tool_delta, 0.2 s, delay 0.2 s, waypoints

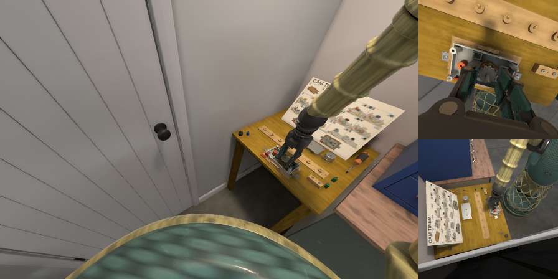R 382 544 418, 0 100 0, 52 0 -85, 41. Camera 1414, 0 72 70, 100 0 0

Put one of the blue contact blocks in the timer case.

R507493472500500500500
